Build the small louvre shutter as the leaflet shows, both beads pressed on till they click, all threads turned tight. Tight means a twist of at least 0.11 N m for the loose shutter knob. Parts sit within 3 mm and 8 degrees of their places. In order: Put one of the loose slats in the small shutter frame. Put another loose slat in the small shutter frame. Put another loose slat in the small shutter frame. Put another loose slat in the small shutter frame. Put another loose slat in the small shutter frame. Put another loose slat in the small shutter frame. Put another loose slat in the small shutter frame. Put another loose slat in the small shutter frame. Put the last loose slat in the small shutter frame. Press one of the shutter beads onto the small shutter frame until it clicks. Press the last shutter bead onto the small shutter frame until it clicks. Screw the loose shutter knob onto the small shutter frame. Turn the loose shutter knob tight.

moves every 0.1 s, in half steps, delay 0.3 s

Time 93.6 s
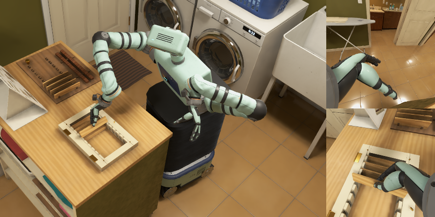C548 R450859543489565425448561560000t513533604i513547605m506537556e452800630 L551811502441569459427475563081t513510603i518411604m503411605e629795526

hold
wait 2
R504500500
R508506495501498503500
R509508494
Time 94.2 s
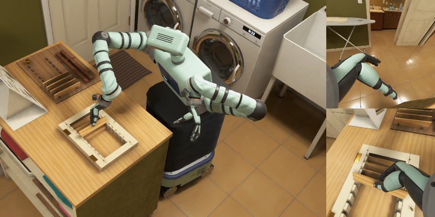C548 R450858543489565425448561560000t513533604i513547605m506537556e452800630 L551811502441569459427475563081t513510603i518411604m503411605e629795526

R508506495
R506504499
R503504502
R500504504
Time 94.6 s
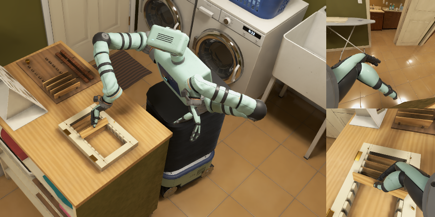C548 R451860542489565425447560560000t513533604i513547605m506537556e453801629 L551811502441569459427475563081t513510603i518411604m503411605e629795526

R498504506
R501502503
R503502499
R506502499
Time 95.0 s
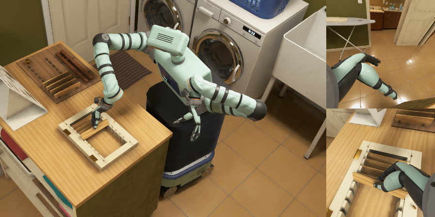C548 R451862541489565425447560560000t513533604i513547605m506537556e453801628 L551811502441569459427475563081t513510603i518411604m503411605e629795526

R507500497
hold
hold
R501496503
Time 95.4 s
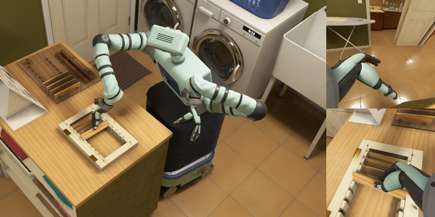C548 R452863541489565425447560560000t514533604i513548605m506537556e453802628 L551811502441569459427475563081t513510603i518411604m503411605e629795526

hold
R501496503502498501500t501504499i501495499
R502496501504498500500t500501500i500498500
R502494501508498503500t500499500i500501500
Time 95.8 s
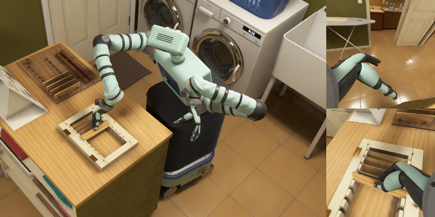C548 R452863540489565425447560560000t513533604i513548605m506537556e453802627 L551811502441569459427475563081t513510603i518411604m503411605e629795526

R502492501t500499500
R502492501t500498500i500502500
R501490503t500498500i499503500
R498484506t500495500i499505500m500500501
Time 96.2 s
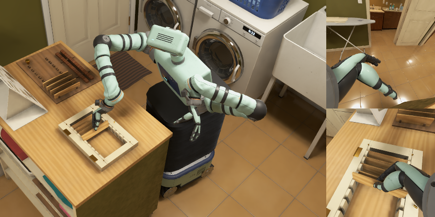C548 R452863540489568427445557561000t513532605i513548606m506537556e454801626 L551811502441569459427475563081t513510603i518411604m503411605e629795526

R493468510t500495500m500500502
R486454517m500501503
R471446538502500504500m499501503
R455446562506500509500m499500502
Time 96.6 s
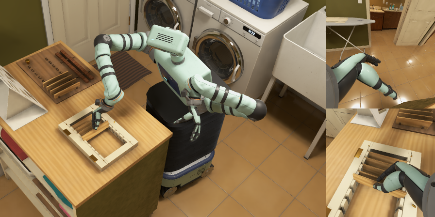C548 R452861540489568428445556562002t513529605i513551606m506537556e454800626 L551811502441569459427475563081t513510603i518411604m503411605e629795526

R443464577510500511500t500499500m500500502
R439486584511500512500
R438496589513500513500m500500502e487480565
R437498590515500514500
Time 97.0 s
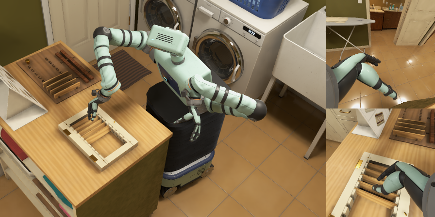C548 R446851548487569429443553563008t513526605i513554606m505538559e453793635 L551811502441569459427475563081t513510603i518411604m503411605e629795526

R437498590515500514500
R439498591515500514500m500499501
R437500590515500514500
R438498589512500515500
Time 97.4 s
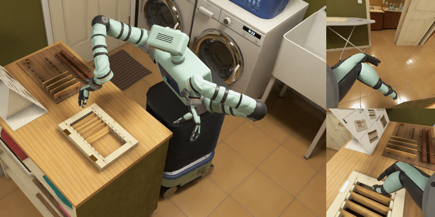C548 R432849567480574435438542567008t513525605i513554606m505538561e450789650 L551811502441569459427475563081t513510603i518411604m503411605e629795526

R438498589512500515500
R438500589515500514500
R438498589515500514500
R440498590512500515500
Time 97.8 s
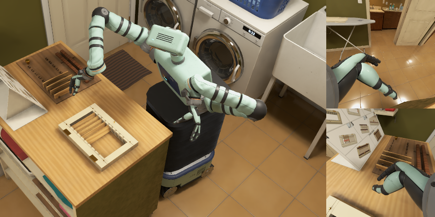C548 R418849587472577442434529570008t513525605i513554606m505537562e448788665 L551811502441569459427475563081t513510603i518411604m503411605e629795526

R440500590512500515500
R439504587512500515500
R443522580513500513500e504514538
R453540569511502512500e498520525
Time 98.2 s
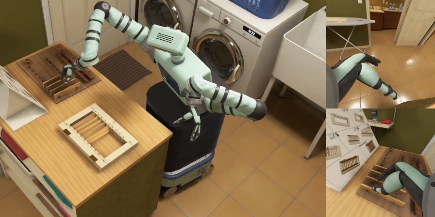C548 R404850606465579450431515571008t513525605i513554606m505537562e449789680 L551811502441569459427475563081t513510603i518411604m503411605e629795526

R473546542e491522506
R492544516502500504500
R500524504
R502506501
